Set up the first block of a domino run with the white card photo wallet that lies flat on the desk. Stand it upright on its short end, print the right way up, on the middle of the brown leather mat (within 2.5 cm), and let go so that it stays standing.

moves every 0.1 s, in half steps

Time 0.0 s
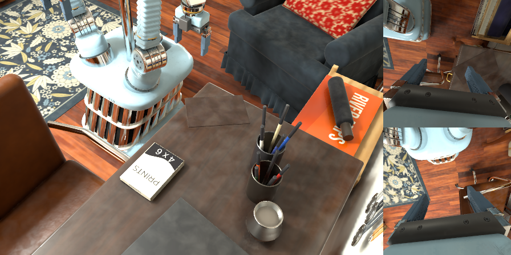C550 R393669511500600500581500441094e374651577 L506675479500600500581500441094e469649542

R500498502 L500496502
L499498492500506498500
L497502475499514494494
L496506459499520490500
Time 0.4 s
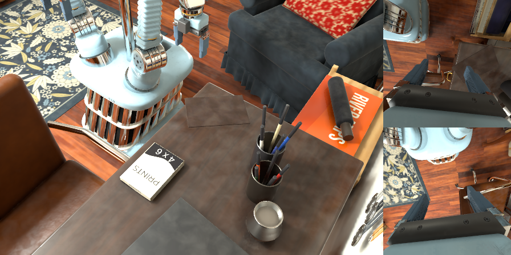C550 R393669511500600500581500441094e374651577 L506676476503600500577498437088e470649541

R499496504 L496508447500526486496
L495508437500530486500
L494508428498534484496
L493512422498536484500
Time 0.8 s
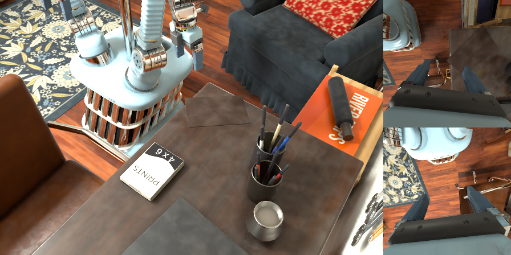C550 R393669511500600500581500441094e374651577 L504678462513599499561491421080e474649535

L494512418498536484496
L494512414498536484500
L492512412499536482496
L492512412497536481500
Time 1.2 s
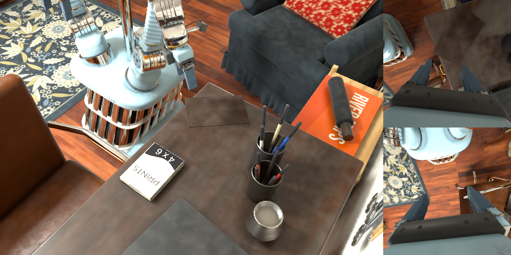C550 R393669511500600500581500441094e374651577 L503682444524597494538485409072e481651524

L492512412497538481500
L493512410499538482500
L491512408499538482500
L491512408499536482500
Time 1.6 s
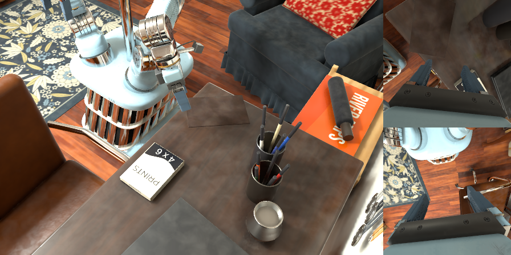C550 R393669511500600500581500441094e374651577 L501685425533593486510481402072e486656511

L491512410499536482497
L491512410499538482497
L491512408499538482500
L491512410497538481500e504540432
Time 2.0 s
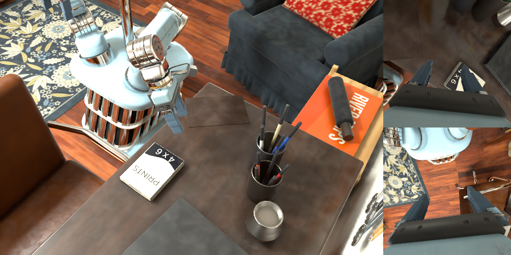C550 R393669511500600500581500441094e374651577 L499688406540589476483482403069e488663496

L490512412497536481500e499542435
L492512414499536482500e491540438
L488512415499536482500e482540441
L491510420498534484500
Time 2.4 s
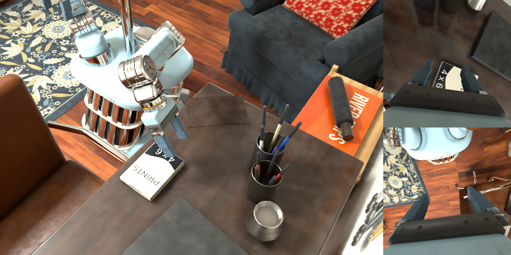C550 R393669511500600500581500441094e374651577 L497691389543583465457485411069e486671483

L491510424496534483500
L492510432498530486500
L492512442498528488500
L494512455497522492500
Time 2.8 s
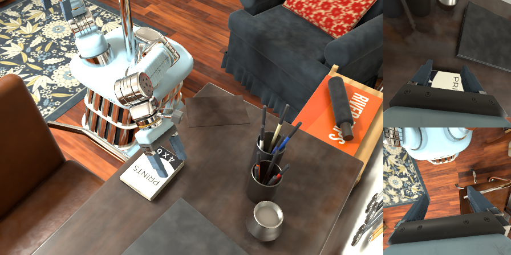C550 R393669511500600500581500441094e374651577 L496695375542579456438489422069e481679474

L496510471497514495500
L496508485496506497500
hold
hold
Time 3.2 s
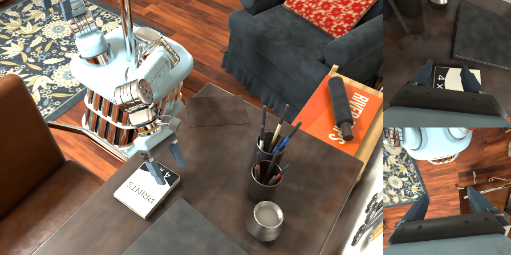C550 R393669511500600500581500441094e374651577 L495697372541578453435489425069e482681473

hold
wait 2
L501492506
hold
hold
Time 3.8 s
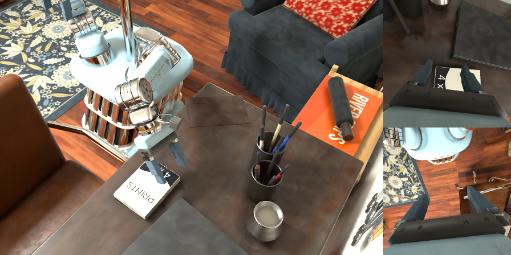C550 R393669511500600500581500441094e374651577 L495696372541578453435489425069e482680473

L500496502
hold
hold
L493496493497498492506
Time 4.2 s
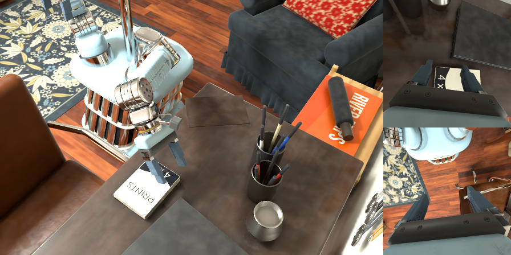C550 R393669511500600500581500441094e374651577 L495696372541578453435489425069e482680473

L486496482494494483511
L480496473493492477500
L480494471492490475500
L480494471492492475500
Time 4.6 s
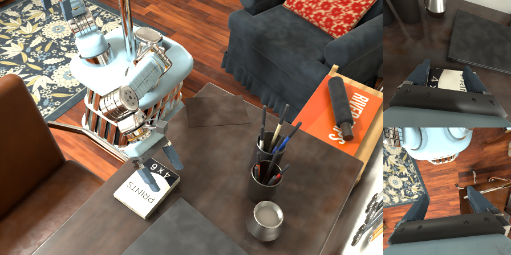C550 R393669511500600500581500441094e374651577 L492696367554569452438495422080e474684468

L480494473493492477500
L482494481494494483500
L488496488496496487500
hold
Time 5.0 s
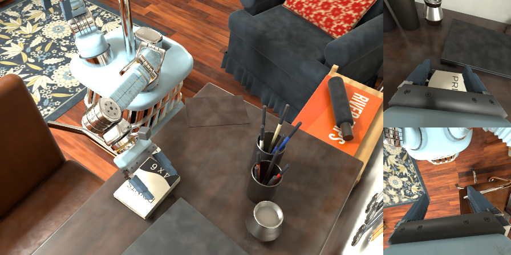C550 R393669511500600500581500441094e374651577 L489696362564560452441500419080e464691463

hold
hold
L512502504500500500494
L524510503500498500500
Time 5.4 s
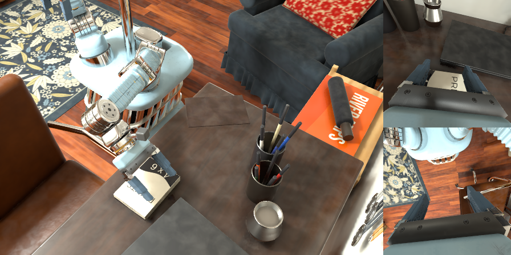C550 R393669511500600500581500441094e374651577 L489696362565559452441500419078e464691463

L534518503
L532524503
L529530498
L521532493
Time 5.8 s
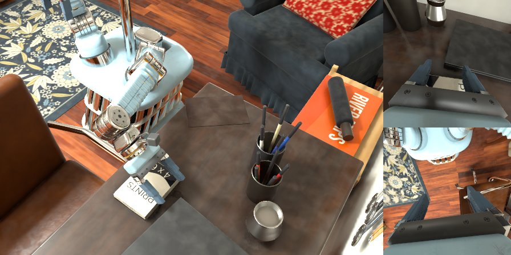C550 R394669511500600500581500441094e374651577 L496701362566559453442500419074e472689465

L511524495
L502512502
L488500510
L477496517
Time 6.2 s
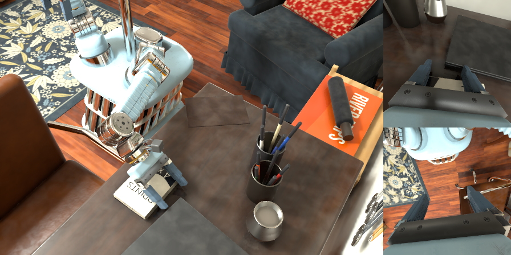C550 R393669511500600500581500441094e374651577 L497706361566559453442500419074e474688465

L466494527
L457496534e511474520
L450496537
L450498539500498500500
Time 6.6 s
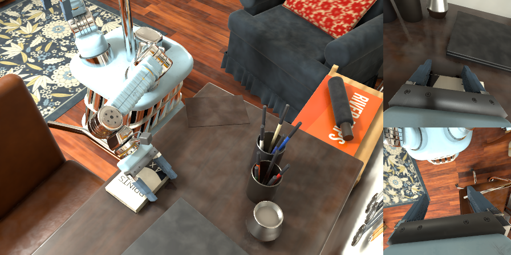C550 R393669511500600500581500441094e374651577 L489705367566559453441500419074e476683470

L450498539
L452498538
L459498530
L473498522
